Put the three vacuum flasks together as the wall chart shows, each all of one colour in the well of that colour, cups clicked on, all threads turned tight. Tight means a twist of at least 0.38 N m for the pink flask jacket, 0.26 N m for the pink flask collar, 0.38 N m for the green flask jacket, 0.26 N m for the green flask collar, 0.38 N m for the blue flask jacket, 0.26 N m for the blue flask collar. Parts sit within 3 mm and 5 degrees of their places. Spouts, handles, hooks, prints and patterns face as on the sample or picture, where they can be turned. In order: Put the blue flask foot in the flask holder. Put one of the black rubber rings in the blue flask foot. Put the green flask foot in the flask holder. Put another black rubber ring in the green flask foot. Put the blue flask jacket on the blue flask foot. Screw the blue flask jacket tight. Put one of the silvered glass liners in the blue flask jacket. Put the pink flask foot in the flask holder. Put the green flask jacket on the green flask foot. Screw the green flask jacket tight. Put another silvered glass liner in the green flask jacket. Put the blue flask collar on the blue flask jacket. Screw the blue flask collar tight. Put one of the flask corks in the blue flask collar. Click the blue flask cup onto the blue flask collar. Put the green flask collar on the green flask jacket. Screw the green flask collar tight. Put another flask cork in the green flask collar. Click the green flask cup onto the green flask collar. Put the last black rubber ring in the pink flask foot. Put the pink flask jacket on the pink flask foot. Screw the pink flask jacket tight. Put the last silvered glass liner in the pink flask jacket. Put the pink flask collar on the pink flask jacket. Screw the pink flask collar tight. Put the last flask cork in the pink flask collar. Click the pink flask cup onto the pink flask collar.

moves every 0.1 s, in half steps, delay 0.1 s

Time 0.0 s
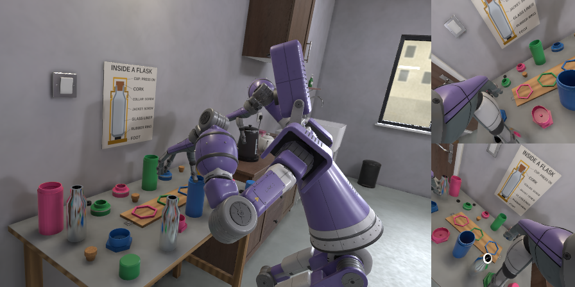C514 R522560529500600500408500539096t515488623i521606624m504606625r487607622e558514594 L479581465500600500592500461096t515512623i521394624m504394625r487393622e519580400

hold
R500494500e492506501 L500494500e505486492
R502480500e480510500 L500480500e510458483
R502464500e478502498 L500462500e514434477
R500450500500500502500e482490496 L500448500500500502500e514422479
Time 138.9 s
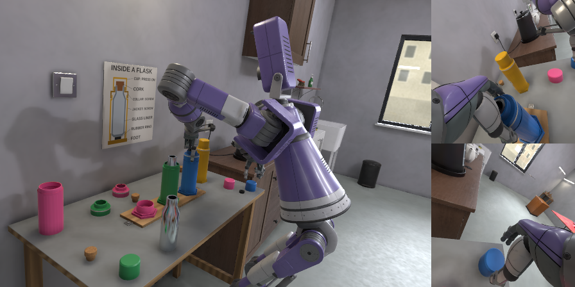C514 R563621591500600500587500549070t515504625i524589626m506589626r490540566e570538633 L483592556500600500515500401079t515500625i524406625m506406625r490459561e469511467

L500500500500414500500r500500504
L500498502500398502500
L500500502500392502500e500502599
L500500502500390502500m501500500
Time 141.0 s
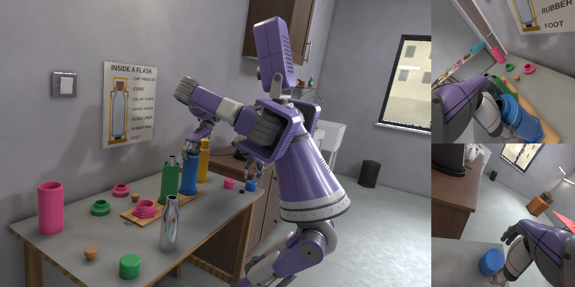C514 R563621591500600500587500549070t515504625i524589626m506589626r490540566e570538633 L483592556500600500574500567065t516493625i524413625m506413625r490460562e476515510

L500500500502604498500r500500497
L500500500500606498500e481478432
L500502500500608500500
L500502500500610500500t500473497r500499498e480488405
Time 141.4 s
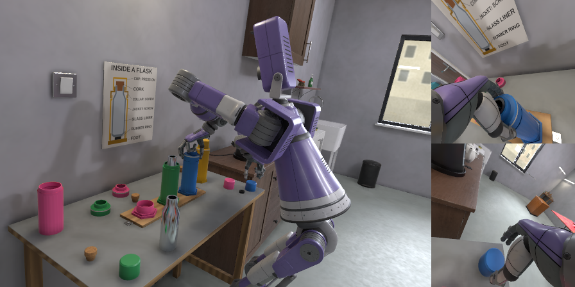C514 R563621591500600500587500549070t515504625i524589626m506589626r490540566e570538633 L483592556501600500600499496065t516494625i524414625m506413625r490460559e472510496

L500502500500612500500
L500502498500612498500e489498392
L500502498500610498500r500499499
L500502498500604498500e498510417
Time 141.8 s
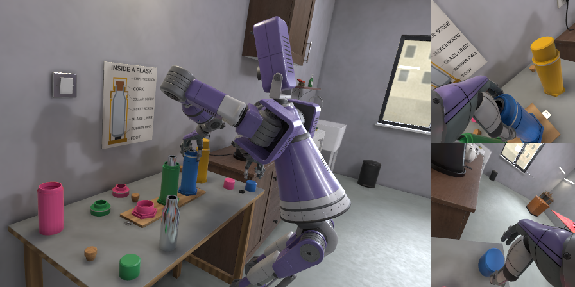C514 R563621591500600500587500549070t515504625i524589626m506589626r490540566e570538633 L483592556500600499564499423065t515493625i524414625m506413625r490459557e469509474

L500502498500592498500t501476497i499513499m500513498r500499499
L498500500502562498500t500489500i500506500m500506500
L498500502502524498500t500501500i500499500m500500501r500501501e501498490
Lm500499500r500501501
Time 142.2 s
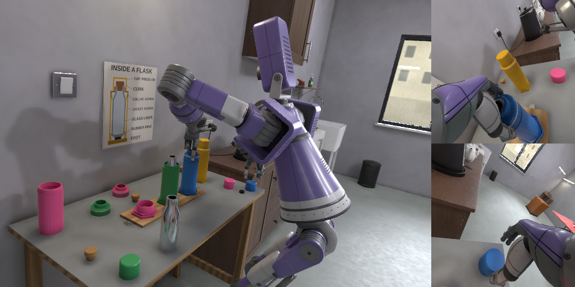C514 R563621591500600500587500549070t515504625i524589626m506589626r490540566e570538633 L483592556500600500513500401066t515494625i524413625m506413625r490458556e470509467

Lt500501500i500498500m500498500
Lt500501500i500498500m500498499
Lt500503500i500496500m500496500
Lt500505500i500495500m500495500r500501504
L500500500498496500500t500504500r500501505
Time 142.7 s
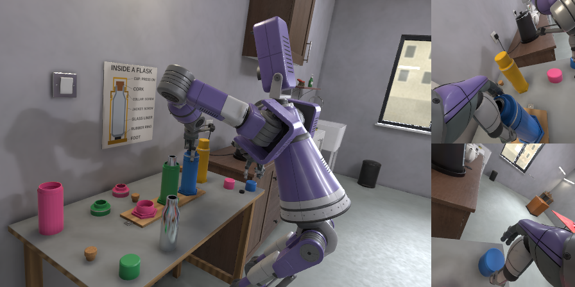C514 R563621591500600500587500549070t515504625i524589626m506589626r490540566e570538633 L483592556500600500512500401073t515497625i524409625m506409625r490459557e470509467

L500500500498474500500r500501506e490534497
L500500500500442500500r500500505
L498500500500414500500r500500504
L500498502500398500500e493512570
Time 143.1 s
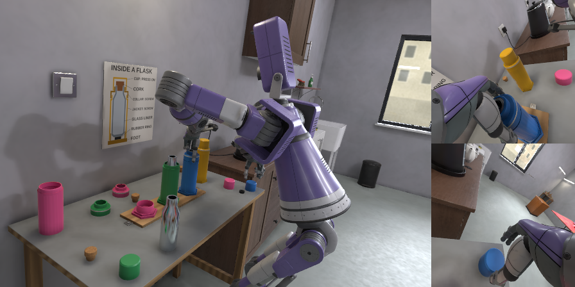C514 R563621591500600500587500549070t515504625i524589626m506589626r490540566e570538633 L483592556501600499541499409080t514501625i524406625m506406625r490460564e468516469

L502500502500392502500
L500500502500390502500e507500609
L500502500498388502500e516496614
L500500500498388502500e523496607
